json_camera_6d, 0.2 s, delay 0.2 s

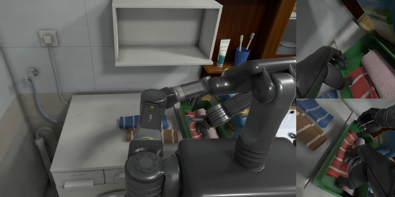R 241 166 1008, 5 83 56, -9 -55 83, 41, tips 15 19 124, 21 74 125, 4 75 125, -12 75 121, -27 77 109. L 232 43 1180, -16 81 56, 9 58 -81, 36, tips 15 -21 124, 21 -73 125, 4 -72 125, -13 -73 122, -27 -75 109. Base. Camera 786, 3 -82 -58
{"right": {"position": [0.241, 0.166, 1.008], "rotation": [-0.994, 0.097, -0.047, -0.093, -0.551, 0.830], "gripper": 0.041, "thumb": [0.015, 0.019, 0.124], "index": [0.021, 0.074, 0.125], "middle": [0.004, 0.075, 0.125], "ring": [-0.012, 0.075, 0.121], "little": [-0.027, 0.077, 0.109]}, "left": {"position": [0.232, 0.043, 1.180], "rotation": [0.983, 0.085, 0.165, 0.086, 0.578, -0.811], "gripper": 0.036, "thumb": [0.015, -0.021, 0.124], "index": [0.021, -0.073, 0.125], "middle": [0.004, -0.072, 0.125], "ring": [-0.013, -0.073, 0.122], "little": [-0.027, -0.075, 0.109]}, "base": [0.000, 0.000, 0.000]}

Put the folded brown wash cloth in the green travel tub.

{"right": {"position": [0.241, 0.140, 0.990], "rotation": [-0.995, 0.076, -0.070, -0.101, -0.575, 0.812], "gripper": 0.041, "thumb": [0.015, 0.019, 0.124], "index": [0.021, 0.075, 0.125], "middle": [0.004, 0.075, 0.125], "ring": [-0.012, 0.075, 0.121], "little": [-0.027, 0.077, 0.109]}, "left": {"position": [0.229, 0.019, 1.157], "rotation": [0.986, 0.054, 0.161, 0.101, 0.575, -0.812], "gripper": 0.036, "thumb": [0.015, -0.021, 0.124], "index": [0.021, -0.073, 0.125], "middle": [0.004, -0.073, 0.126], "ring": [-0.013, -0.073, 0.122], "little": [-0.027, -0.074, 0.109]}, "base": [0.000, 0.000, 0.000]}
